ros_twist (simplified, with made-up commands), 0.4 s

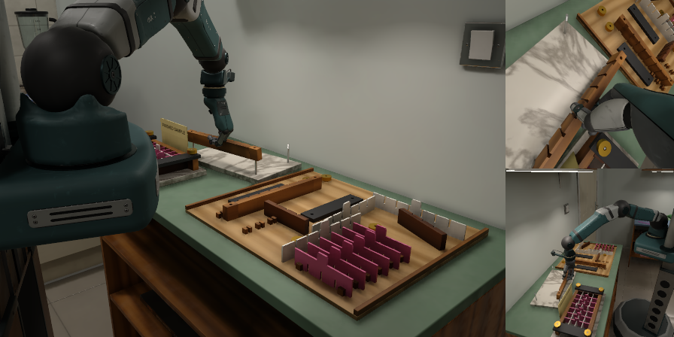R 365 596 911, -26 52 -81, 32 -75 -58, 0, tips 51 55 113, 20 44 117, 5 40 110. Base. Camera 108 -608 1254, 28 90 -33, 95 -30 -1

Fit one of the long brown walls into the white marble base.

twist: {linear: {x: 0.000, y: -0.001, z: 0.022}, angular: {x: 0.00, y: 0.00, z: 0.00}}
gripper: {position: 0.000}
thumb: {thumb_x: 0.000, thumb_y: 0.000, thumb_z: 0.000}
index: {index_x: 0.000, index_y: 0.000, index_z: 0.000}
middle: {middle_x: 0.000, middle_y: 0.000, middle_z: 0.000}
cmd_vel: {linear: {x: 0.000, y: 0.000}, angular: {z: 0.000}}
